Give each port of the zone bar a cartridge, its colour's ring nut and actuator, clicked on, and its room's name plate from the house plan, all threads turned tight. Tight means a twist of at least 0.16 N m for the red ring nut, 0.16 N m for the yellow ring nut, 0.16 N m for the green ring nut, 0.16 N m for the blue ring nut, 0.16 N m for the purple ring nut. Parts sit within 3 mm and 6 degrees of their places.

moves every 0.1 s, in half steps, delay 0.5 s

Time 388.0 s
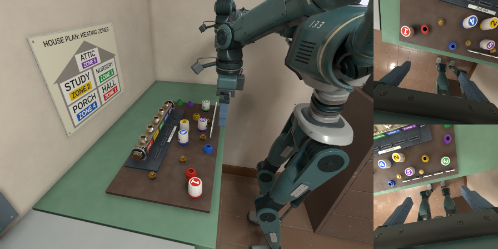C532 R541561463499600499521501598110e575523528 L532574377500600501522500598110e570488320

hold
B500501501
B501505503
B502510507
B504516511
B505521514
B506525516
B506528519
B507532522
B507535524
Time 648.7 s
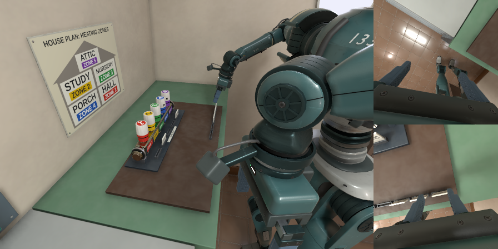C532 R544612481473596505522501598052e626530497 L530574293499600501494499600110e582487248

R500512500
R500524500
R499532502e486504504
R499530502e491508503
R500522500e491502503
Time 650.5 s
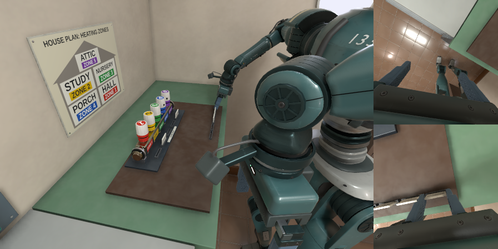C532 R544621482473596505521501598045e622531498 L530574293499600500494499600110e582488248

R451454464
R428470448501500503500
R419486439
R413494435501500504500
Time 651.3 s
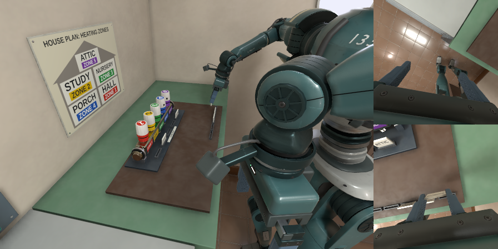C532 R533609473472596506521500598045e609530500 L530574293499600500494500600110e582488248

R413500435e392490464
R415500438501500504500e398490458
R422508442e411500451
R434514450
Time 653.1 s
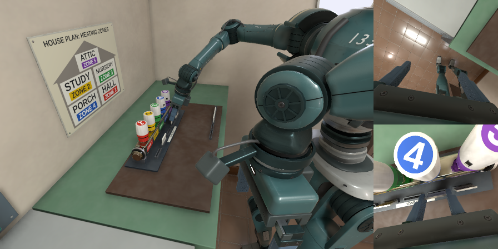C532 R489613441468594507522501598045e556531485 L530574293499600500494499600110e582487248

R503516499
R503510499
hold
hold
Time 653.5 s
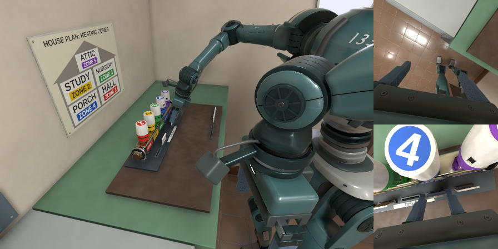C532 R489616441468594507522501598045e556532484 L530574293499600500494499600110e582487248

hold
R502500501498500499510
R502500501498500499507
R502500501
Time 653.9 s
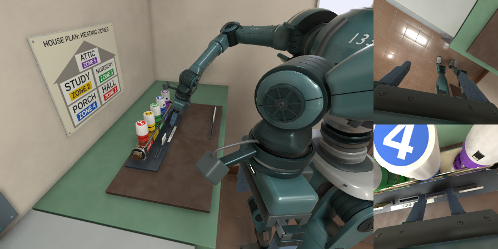C532 R489619440467594507521501598045e555533484 L530574293499600500494499600110e582487248

hold
hold
hold
R514482496
R531464495
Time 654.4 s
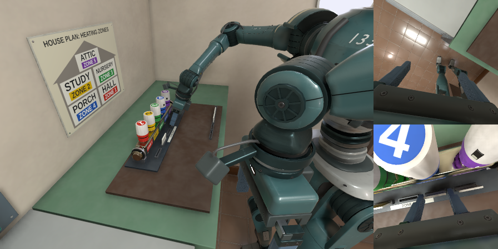C532 R489619440467594506521501598052e556533484 L530574293499600500494500600110e582487248

R553456506
R569460520
R586474540501500498500
R596488555499500496500
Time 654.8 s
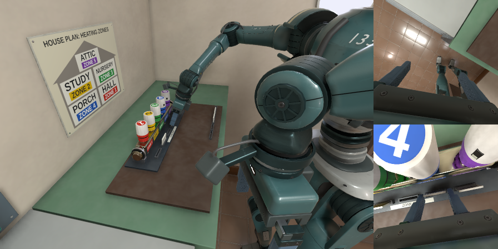C532 R490617440468594506521501598052e556533485 L530574293499600500494500600110e582487248

R602498561500502494500
R602498561500502492500
R602500561
R600500561499500496500e637504511
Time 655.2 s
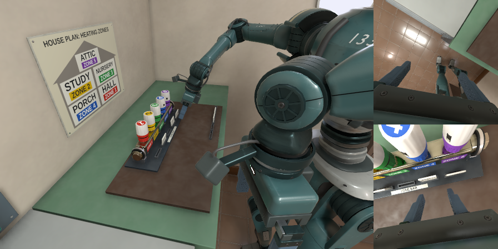C532 R504609444467594506521501598052e569530492 L530574293499600501494499600110e582487248

R590508555499500496500e626508500
R572514545e599506493
R544520528
R519522512
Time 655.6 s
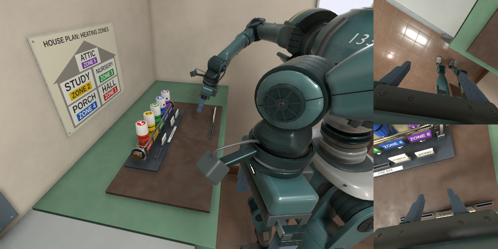C532 R525609457472596506522500598052e595530500 L530574293499600501494499600110e582487248

R504516501
R500506500
hold
hold
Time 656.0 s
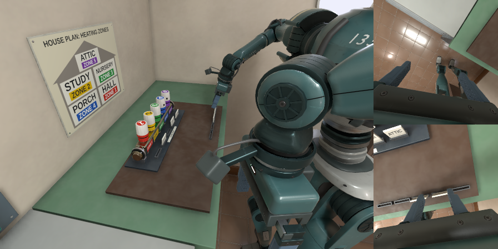C532 R541612466473596506522500598052e616531499 L530574293499600501494499600110e582488248

R500512500
R500524500
R500530500
R499528502
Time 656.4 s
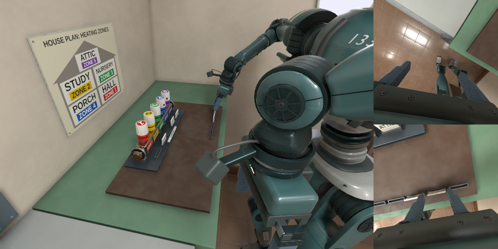C532 R541614467473596506522500598052e615531499 L530574293499600500494499600110e582488248

R500524500
R500516500e488492505
R500508500500498500500e491494501
Re496496501
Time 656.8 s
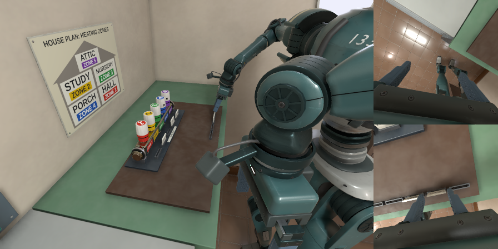C532 R541617467473596506522500598052e613531500 L530574293499600500494500600110e582488248

hold
hold
R500500500500500500460
R500500500500500500460
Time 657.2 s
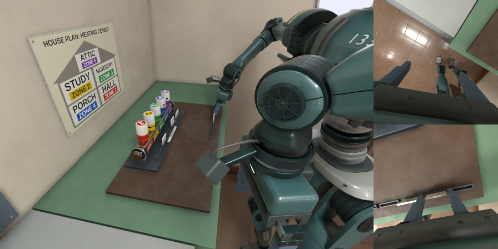C532 R541621467473596506522500598052e610530500 L530574293499600500494499600110e582487248

R500500500500500500460
R500500500500500500490
R500496500500500500490
R500478500500500500490
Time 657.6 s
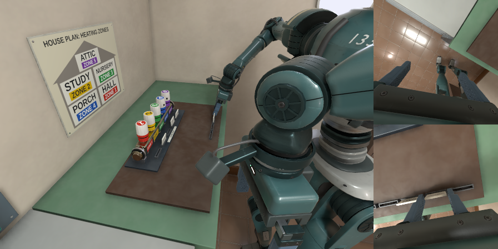C532 R541621467473596506521500598046e609530500 L530574293499600500494500600110e582488248

R499458497
R487446489
R471444478
R446462458499500502500
R424482443
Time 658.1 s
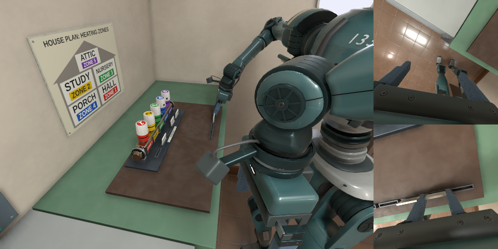C532 R541621467473596506521500598045e611530500 L530574293499600500494500600110e582488248

R412496435501500503500
R410498432
R413500431501500504500
R413500431501500504500e382500463
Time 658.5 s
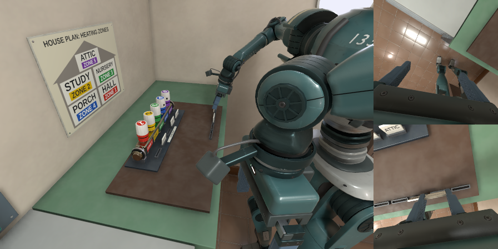C532 R537610464473596506521500598045e607530500 L530574293499600500494500600110e582488248

R411500430501500504500e387496454
R410498432501500504500e395496446
R411500430501500504500e403502440
R414504433e413502437
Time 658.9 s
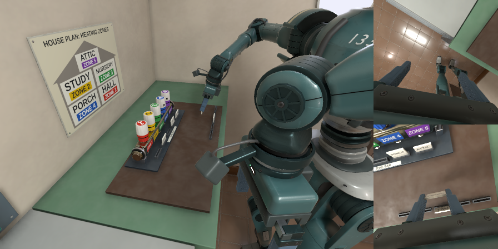C532 R519608450472596506521500598045e581531497 L530574293499600500494500600110e582487248

R424510441e429510440
R439516454e447508450
R465522472e468514467
R487520489e489508488
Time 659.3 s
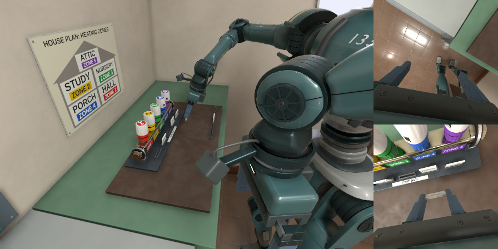C532 R500608435469595507522500598045e558531486 L530574293499600500494500600110e582487248

R500512500
hold
hold
R500500500
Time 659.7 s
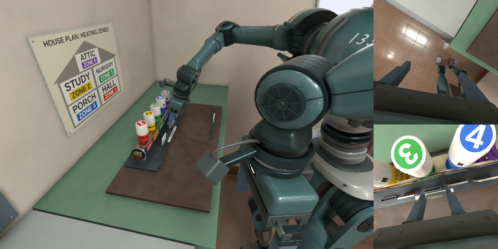C532 R486611424469595507522500598045e546533475 L530574293499600500494500600110e582487248

hold
hold
R500508500499500502500
R502516501501500503500
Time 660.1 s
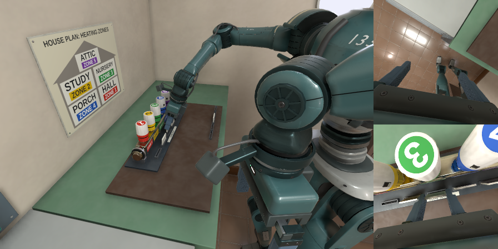C532 R485613423468595507522500598045e546533475 L530574293499600500494500600110e582488248

R502520501
R500516500
R500516500
R503516499
R503512499
hold
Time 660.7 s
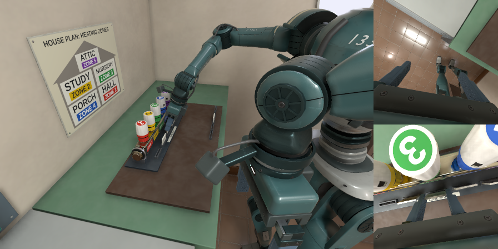C532 R485616423467594508522500598045e545535474 L530574293499600500494500600110e582488248

hold
R503500499500500500510
R503500499500500500507
hold
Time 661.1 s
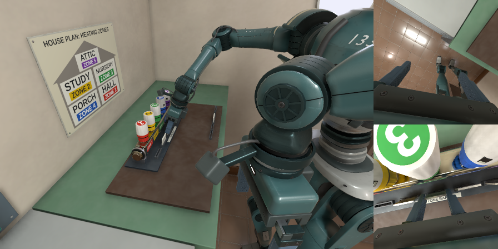C532 R485619423467594508522500598045e545536474 L530574293499600500494500600110e582488248

R499500502
hold
hold
hold
R512484495
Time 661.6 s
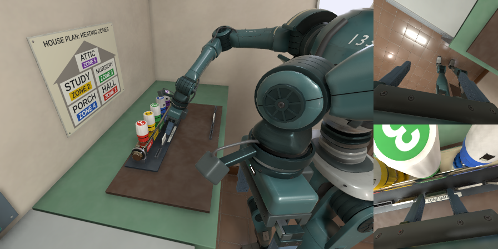C532 R486619423467594508522500598052e545536474 L530574293499600500494499600110e582488248

R527466494
R539456497
R548460507
R563474526499500497500
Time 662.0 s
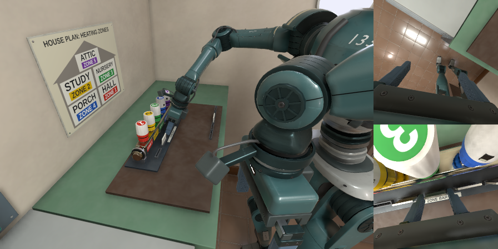C532 R486619423467594508522500598052e545536474 L530574293499600500494500600110e582488248

R580488546
R591496558499500496500
R594498561498500493500
R592498560498502493500
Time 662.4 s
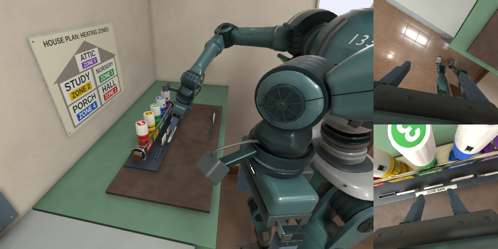C532 R493611423467594508521500598052e549533478 L530574293499600500494499600110e582488248

R591498558498502493500
R595498559
R591500558499500496500
R576508551
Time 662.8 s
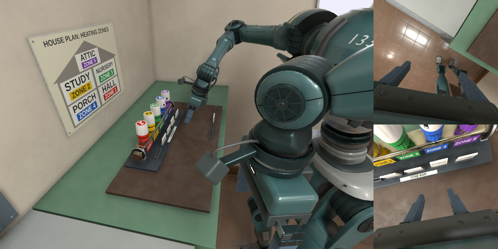C532 R511609434469595506522500598052e566532491 L530574293499600501494499600110e582488248

R555518538
R529522520
R510522507
R500514500
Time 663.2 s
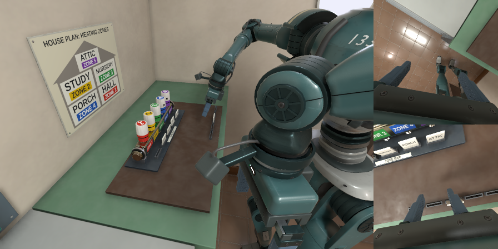C532 R530609446472596505522501598052e590531499 L530574293499600501494499600110e582488248

hold
hold
R500500500
R500502500
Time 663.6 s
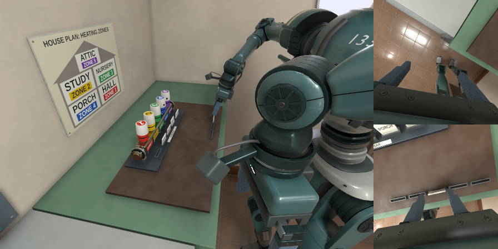C532 R538613451473596505522501598052e599531500 L530574293499600501494499600110e582488248

R500512500
R500522500
R499528502
R499528502
R500524500500498500500
